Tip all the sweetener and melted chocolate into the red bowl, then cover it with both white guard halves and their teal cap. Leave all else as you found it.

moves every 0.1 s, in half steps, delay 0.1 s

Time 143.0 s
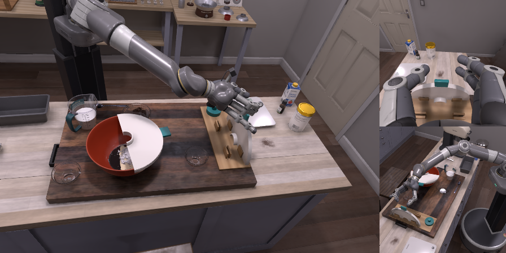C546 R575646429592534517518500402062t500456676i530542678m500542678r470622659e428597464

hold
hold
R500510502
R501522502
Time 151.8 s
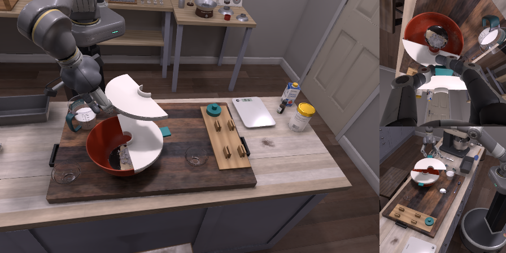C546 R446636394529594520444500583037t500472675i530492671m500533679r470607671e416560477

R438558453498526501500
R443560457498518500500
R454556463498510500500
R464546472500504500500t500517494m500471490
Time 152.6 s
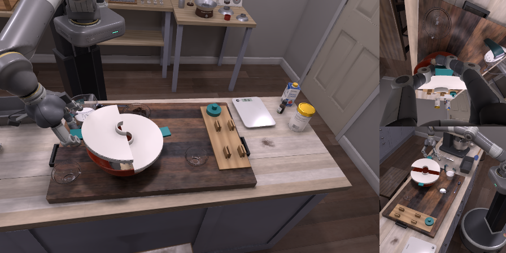C546 R429655380532594514461500592037t500472675i530492671m500533679r470607671e409572467

R500500500498502500500
hold
R500498502500500500500
hold
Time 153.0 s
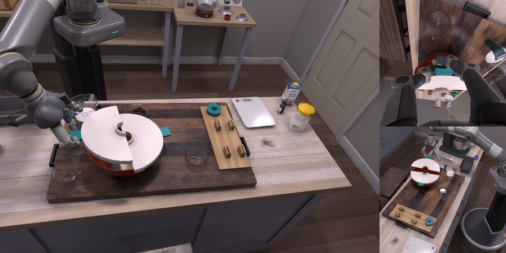C546 R429656380532594513462501592037t500472675i530492671m500533679r470607671e409571468

hold
R500506500
R500514498502500500500
R499526496504498501500
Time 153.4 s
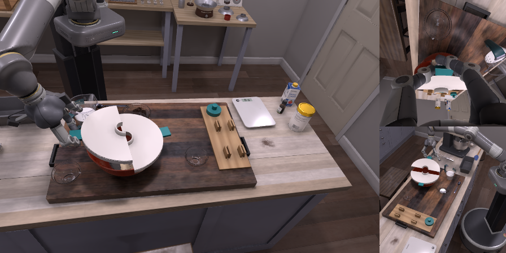C546 R429656380532594513461500592037t500472675i530492671m500533679r470607671e409572467

R499536496504498501500
R499538496504498501500
R500538498
R500536500
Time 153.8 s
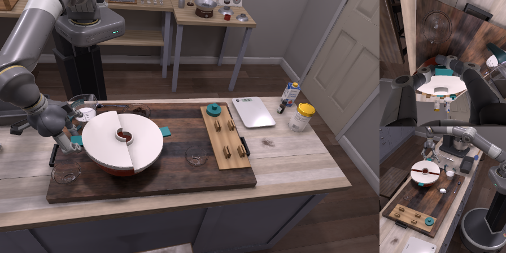C546 R429664379530594516460497592037t500472675i530492671m500533679r470607671e409579464

R502532500
R502528500
R502524500
R501516502
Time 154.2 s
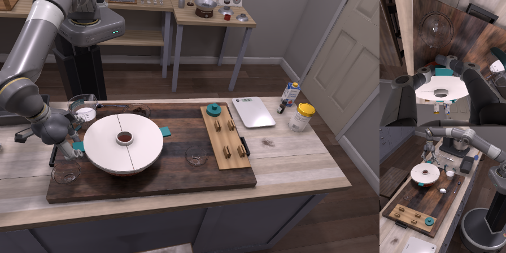C546 R429671379530594516460497592037t500472675i530492671m500533679r470607671e409582463

R503510503
hold
R502502500
hold
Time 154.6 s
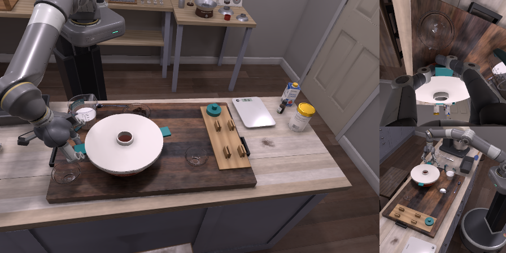C546 R429673379530594516460497592037t500472675i530492671m500533679r470607671e410582463

hold
Rt500513496m500477493
R500496500t500504499m500492498
Rt500499500i500501500m500501500
Rt500498500i500502500m500502500
